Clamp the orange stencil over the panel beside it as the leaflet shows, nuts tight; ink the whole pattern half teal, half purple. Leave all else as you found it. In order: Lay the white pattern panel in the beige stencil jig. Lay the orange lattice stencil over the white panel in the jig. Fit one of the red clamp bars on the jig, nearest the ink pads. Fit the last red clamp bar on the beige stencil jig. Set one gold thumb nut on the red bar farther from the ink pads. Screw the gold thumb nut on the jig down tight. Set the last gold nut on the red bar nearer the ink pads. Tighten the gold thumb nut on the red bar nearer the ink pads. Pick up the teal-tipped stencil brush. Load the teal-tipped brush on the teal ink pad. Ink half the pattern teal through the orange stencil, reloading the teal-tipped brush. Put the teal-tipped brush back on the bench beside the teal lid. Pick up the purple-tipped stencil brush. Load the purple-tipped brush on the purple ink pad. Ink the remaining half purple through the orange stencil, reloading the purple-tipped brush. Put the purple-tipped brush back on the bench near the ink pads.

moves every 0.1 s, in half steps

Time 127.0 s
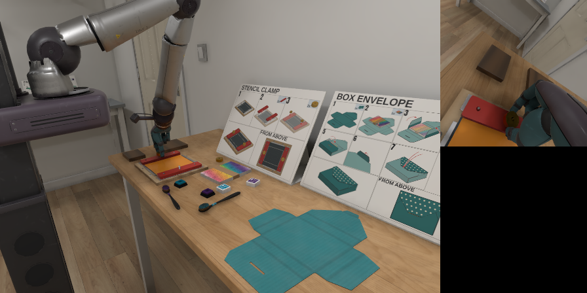C518 R432592525498600500467500594010t508528624i515563624m506544564r491540558l479541552e474463470

R500496498501634496500t513526491i503482493r499501499
R500496498499638496500t514525492i503483494m500501499e416502619
R500498498499638496500t513524492i503484494r500501499
R499498496499638498500t511527491i503482493r500502499
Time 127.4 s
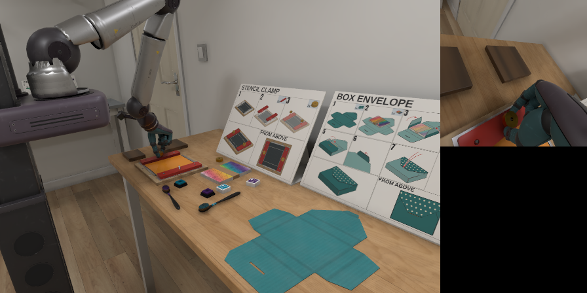C518 R433592525499600501546500589012t513527624i516563624m507545563r490541557l478542551e459461491

R497498497499638498500t509530489i503479492
R494498499499638498500t509535485i505473488e464538553
R494496500499640498500t508536484i505472487
R496496501498640500500
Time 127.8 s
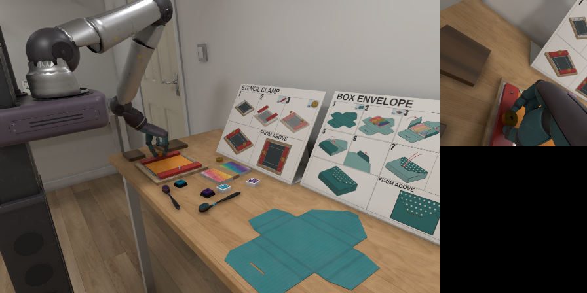C518 R433592524500600500596500527011t514528624i515564624m507545563r490543556l478542551e452467501

R496496501500640500500i506471487
R497496503500638500500t510537483i504468485e516548504
R498496501500638500500t511537483
R500496502500628500500t510535485i506469486
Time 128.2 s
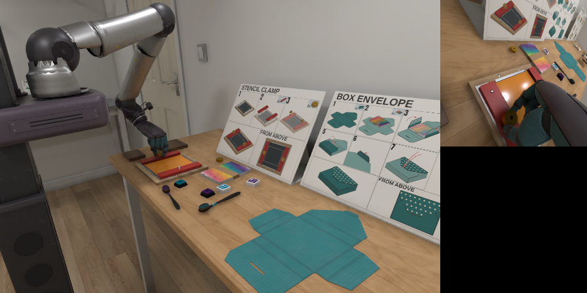C518 R432592524500600500585500447010t514529624i516564625m507545563r490543556l478542551e454475502

R500496502500608500500t509533486i505471487
R501496502500576500500t507531487i504473488
R504496501500542500500t506529489i505474490
Rt505528489i502474489
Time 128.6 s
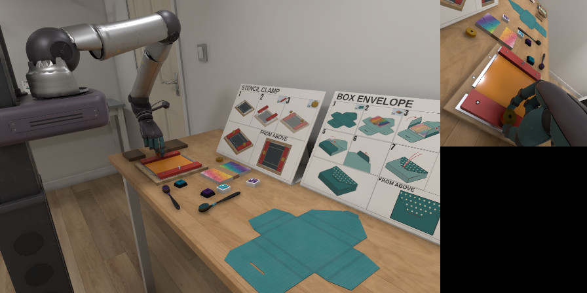C518 R431592524500600500548500412010t514530624i525564625m507545563r490543556l478542551e458480501

Rt510536484i497465482
Rt513539480i496461477
Rt514539480i502462479
Rt511537482i505466483
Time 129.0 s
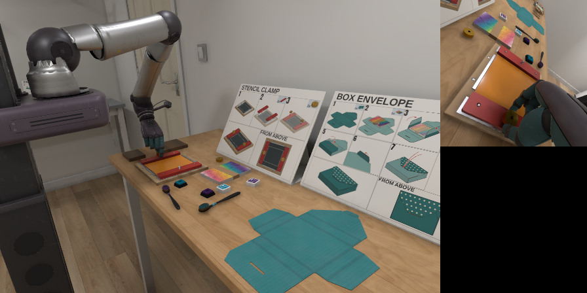C518 R432592524500600500546500411010t517530624i516565625m507545563r490543556l478542551e458480500

R500498498t508534485i505470487
R500498498t504533486
Rt501532486
Rt500532486
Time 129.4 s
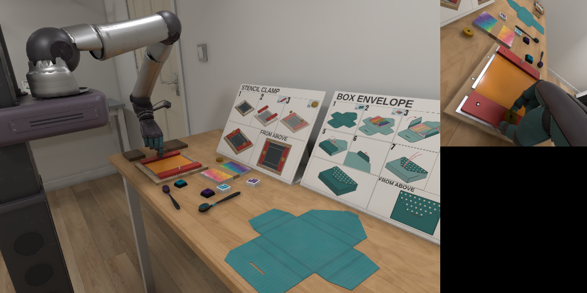C518 R432592524500600500546500411010t523530624i515565625m507545563r490543556l478542551e458480500

Rt499529488i505472488
Rt499514496i502487496
Rt500499500i500501500
Rt501498500i498502500
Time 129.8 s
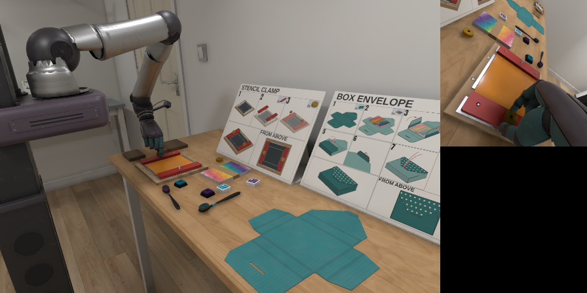C518 R432592524500600500546500411012t522528624i515567625m507545563r490543556l478542551e458480500

Rt502496500i500504500
Rt498492500i500507500m500499504r500499502l500499501
Rt495493500m500499506r500498506l500498505
Rt494496500i500502500m500500506r500499505l500499504
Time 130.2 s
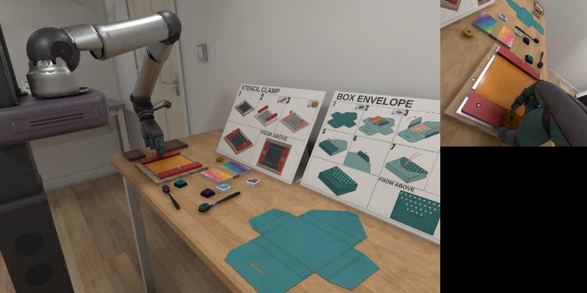C518 R432592524500600500546500411022t519521624i515574625m507544567r490541560l478540554e458480500

Rt495499500m500500506r500499503l501499506
R499498498500484500500m500500505r500500502
R500498498500462500500m500500504r500500502l501499504
R500498498500426500500r500500502l500500502
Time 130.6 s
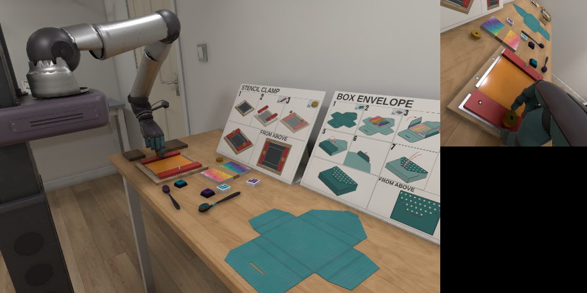C518 R432592524500600500557500418022t516521624i515573625m507544573r490541563l479539559e457479501

R500498498500396500500r500500502
R499498498500374500500m500500501r500500502l500500501
R499498498500366498500
R499498498500364498500r500499501e486454499
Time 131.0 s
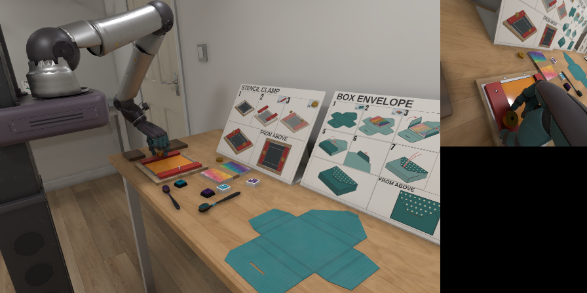C518 R433592524500600500598500479022t516521624i515573625m507544574r490541565l479539560e452472503

R499498498500364500500r500499501
R498498500500364500500
R499498498500364500500
R499498498502364500500e530464454
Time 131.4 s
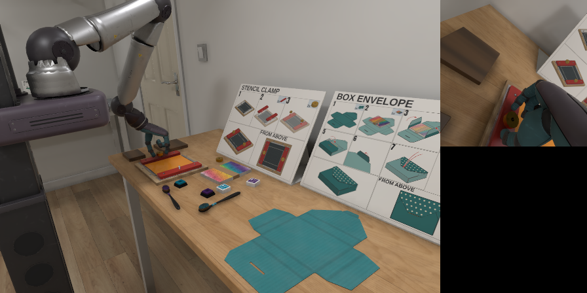C518 R433592525500600500582500558022t516521624i515573625m507544574r490540566l479539560e452464501

R499498498502364500500
R499498498502362500500
R497498497502362500500e567480407
R499498496500366500500
